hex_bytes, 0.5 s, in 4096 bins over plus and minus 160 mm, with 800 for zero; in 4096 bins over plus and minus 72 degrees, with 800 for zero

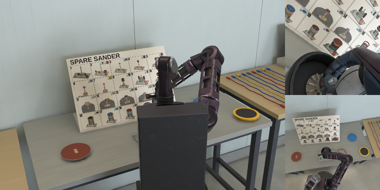R 45 800 1545, 0 100 0, -21 0 98, 22, tips 14 21 105, 21 55 106, 5 57 106, -9 35 47, -18 35 42. Base. Camera 952, -1 42 91, 100 4 0

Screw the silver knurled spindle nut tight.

7FE7F280780A7F02EEA4D8008008008028238047FF814804800800800800800800800800800
